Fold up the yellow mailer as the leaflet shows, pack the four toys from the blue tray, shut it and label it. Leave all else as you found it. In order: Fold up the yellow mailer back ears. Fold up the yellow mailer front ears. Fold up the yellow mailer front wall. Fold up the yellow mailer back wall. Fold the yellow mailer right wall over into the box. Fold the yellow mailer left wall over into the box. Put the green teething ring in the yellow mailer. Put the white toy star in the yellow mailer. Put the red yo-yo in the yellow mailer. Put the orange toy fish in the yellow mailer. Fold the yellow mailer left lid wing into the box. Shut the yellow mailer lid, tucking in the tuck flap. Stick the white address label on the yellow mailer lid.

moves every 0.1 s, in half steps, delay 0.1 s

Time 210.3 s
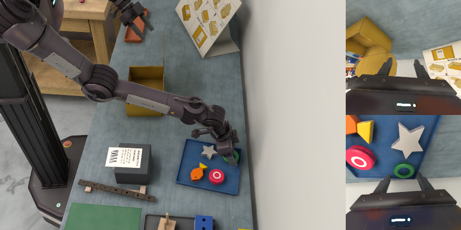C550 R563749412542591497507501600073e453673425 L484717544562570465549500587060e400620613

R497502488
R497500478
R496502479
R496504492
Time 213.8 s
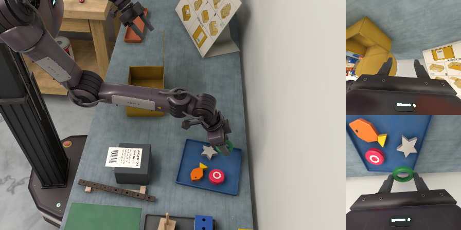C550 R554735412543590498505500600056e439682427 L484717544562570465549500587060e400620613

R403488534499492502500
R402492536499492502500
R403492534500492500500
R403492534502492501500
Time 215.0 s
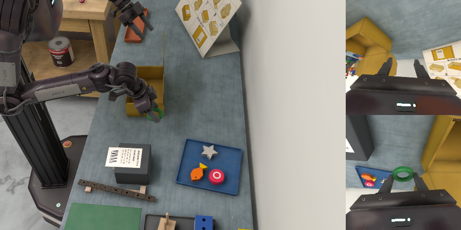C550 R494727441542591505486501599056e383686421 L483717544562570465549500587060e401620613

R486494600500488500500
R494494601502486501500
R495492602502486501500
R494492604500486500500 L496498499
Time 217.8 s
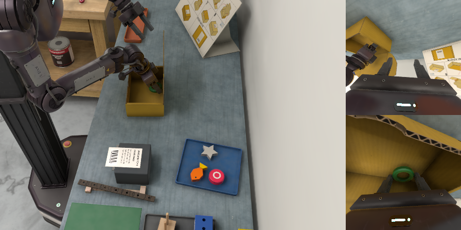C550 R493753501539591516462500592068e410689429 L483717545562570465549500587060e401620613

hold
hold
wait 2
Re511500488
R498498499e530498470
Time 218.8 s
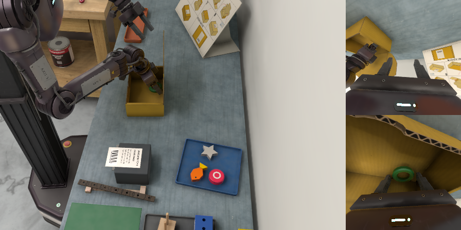C550 R493753501539591515462501592071e418688421 L484717544562570465549500587060e401620613

Re551482473
Re551480476
Re552480482
Re554476486
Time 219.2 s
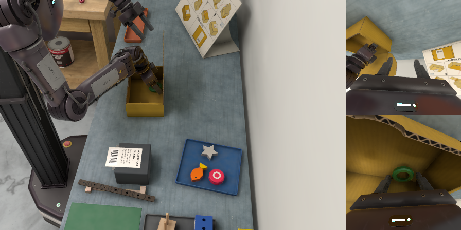C550 R493753501539591515462501592071e430685414 L483717545562570465549500587060e401620613

Re556474490
Re556470492
Re557466498
Re559462502
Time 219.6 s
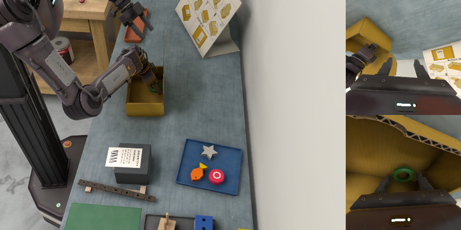C550 R493753501539591516462501592071e442679411 L483717544562570465549500587060e400620613

Re558460506
R498482496e540470503
R497456498e515486497
R490432490e495500484
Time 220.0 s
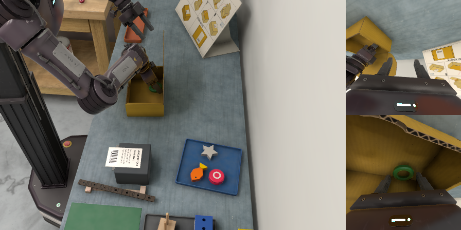C550 R493750501539591516462501592071e453671411 L484717545562570465549500587060e400620613

R483414479e483508477
R483414457500496500500e475508463
R485428433500492500500e474500445
R491456413500488500500e478484423
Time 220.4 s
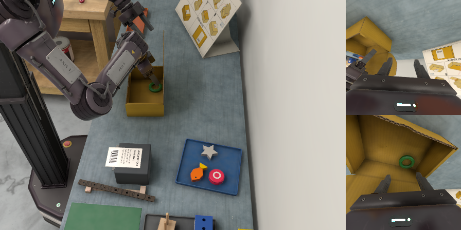C550 R490732494539591517460500592071e450671405 L483717545562570465549500587060e400620613

R496480399500486500500e479466406
R498496393500484500500e474452399
R502504396500482500500e468442403
R505508398500482500500
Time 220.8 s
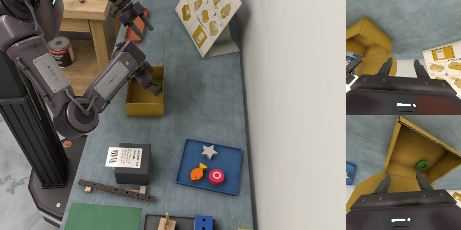C550 R489728475537591521451500587071e445664385 L484717544562570465549500587060e400620613

R514506400500480500500
R528504403500480500500
R545504411500478500500
R562504422500478500500
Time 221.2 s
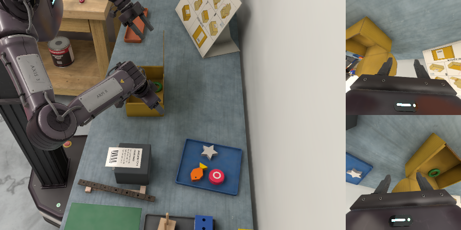C550 R493730453533591526439500579071e437651368 L483717544562570465549500587060e400620613

R575502431500476500500
R580500441500474500500
R584498446500474500500
R584498449500474500500
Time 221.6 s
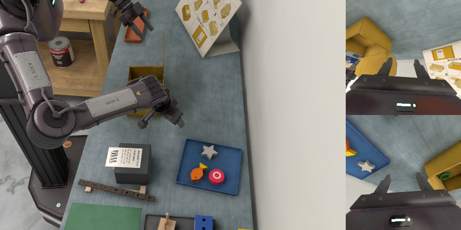C550 R509731438528591532425500566071e438646365 L484717544562570465549500587060e401620613

R584498449500472500500
R584502449500472500500
R584508449500470500500e576486558
R570516458500472500500e579478565
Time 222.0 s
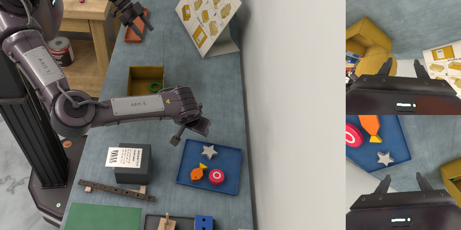C550 R531731425519590538411499546071e449646373 L483717544562570465549500587060e400620613

R550524468498478499500e570480566
R534534475497482500500e560486576
R529530479498484499500e557492586
R517520485498490499500
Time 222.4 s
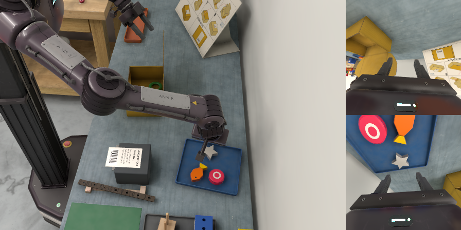C550 R542738419512591541404499530071e464642387 L484717544562570465549500587060e400620613

R504512491
hold
hold
hold
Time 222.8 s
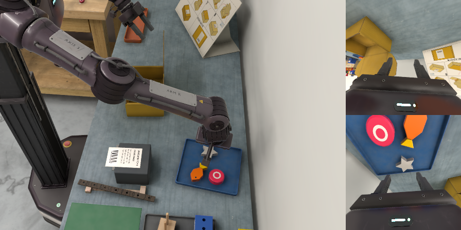C550 R544740418511591541404499527071e469642396 L484717544562570465549500587060e400620613

hold
hold
hold
R493498502
R492498504
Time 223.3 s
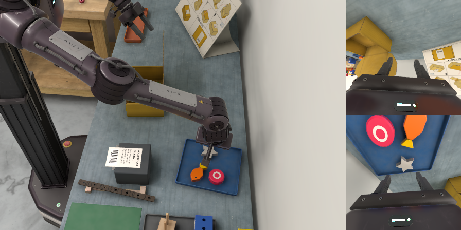C550 R544740417511591541404499527071e469642396 L484717544562570465549500587060e400620613

hold
hold
hold
R491518498500498497494
R488540499
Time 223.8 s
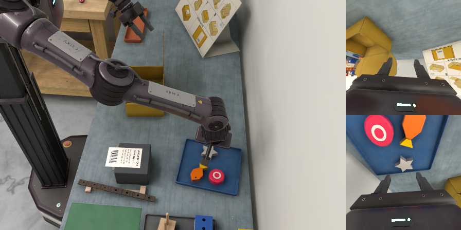C550 R543740418511591541404499527071e469642395 L483717544562570465549500587060e400620613

R490546500
R496538502e513524565
R497528500e508518552
R496516499e503514532
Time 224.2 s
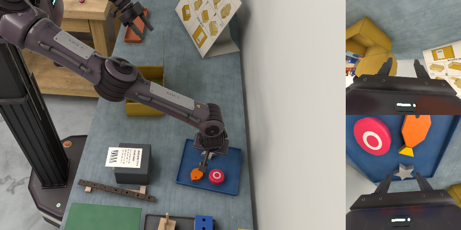C550 R542750418511591541403500526065e470647404 L483717544562570465549500587060e400620613

R496504499e501508518
Re501504508
R494496501
hold
